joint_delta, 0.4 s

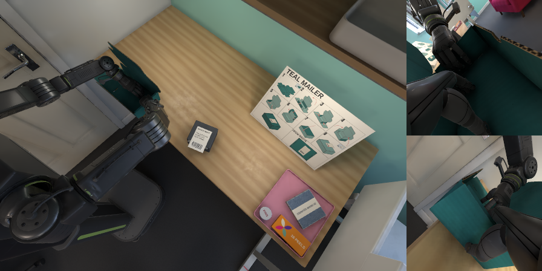R joints 79 10 -137 67 52 10 23, 546 19 823, 26 11 -96, 15 98 16, 8, tips 12 30 103, 24 50 104, 3 51 104, -10 52 101, -23 54 92. L joints 44 17 -37 41 79 -70 -98, 573 146 811, 11 -6 -99, 5 100 -6, 81, tips 11 13 100, 18 -84 106, 3 -86 105, -11 -86 102, -24 -85 88. Torso joints 814. Base. Camera 273 -484 1736, 29 18 -94, 53 -85 1

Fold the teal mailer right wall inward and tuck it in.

R497494494490500505505502t501502500i493501500m500501500r499497501l500497500 L504492494479493506494500t500498501i501496499m500503502r500500500l500499500 B500500500
